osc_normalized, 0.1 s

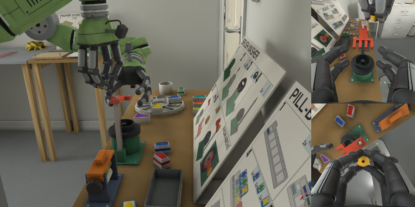R 397 -43 1002, 0 0 -100, -53 -85 0, 0, tips 19 -5 145, 18 6 145, -18 6 145, -18 -5 145. L 426 41 939, 0 -94 -33, -100 0 -1, 61, tips 18 39 147, 18 -39 146, -18 -39 146, -18 39 146. Base. Camera 611 -721 1197, -13 93 -34, 99 12 -5

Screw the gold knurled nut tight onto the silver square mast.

[0.000, 0.000, 0.000, 0.000, 0.000, 0.000, 1.00, 0.000, 0.000, 0.000, 0.000, 0.000, 0.000, 0.000, 0.000, 0.000, 0.000, 0.000, 0.000, 0.000, -0.034, -0.010, 0.004, -0.003, -0.004, 0.02, 0.000, 0.000, 0.000, 0.000, 0.000, 0.000, 0.000, 0.000, 0.000, 0.000, 0.000, 0.000, 0.000, 0.000, 0.000]
